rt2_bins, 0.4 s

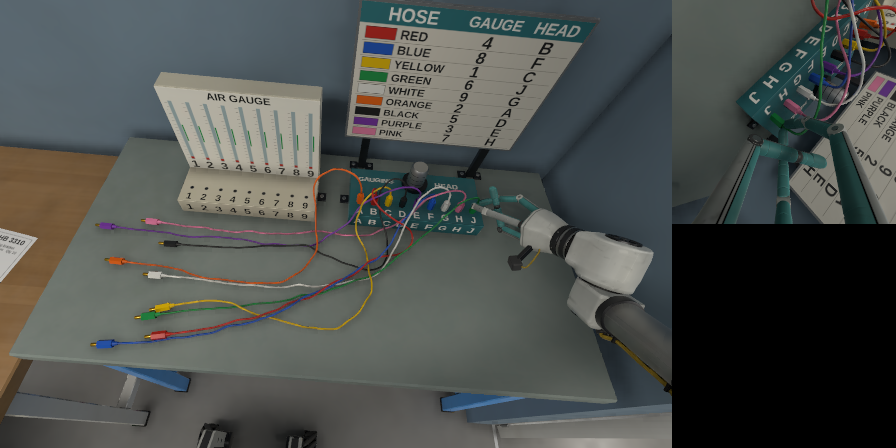R 715 -528 76, 73 37 -57, 51 26 82, 33, tips 0 53 154, 8 2 199, -7 2 199. Base. Camera 236 -191 692, 54 -1 -84, 7 -100 6

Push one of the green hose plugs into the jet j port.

0 128 128 128 128 128 128 212 128 128 128 129 130 129 127 130 128 128 128 128
